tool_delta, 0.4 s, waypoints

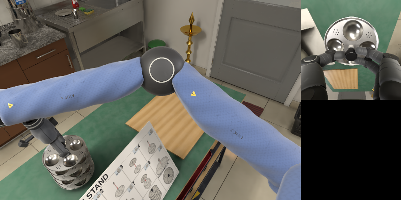R -375 682 478, 14 98 12, -68 1 74, 24, tips 0 -26 158, 15 20 159, -15 20 159. Base. Camera 894, -3 68 74, 100 4 0

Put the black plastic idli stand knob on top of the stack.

R498500502500500500515t500496500i500511500m500508500
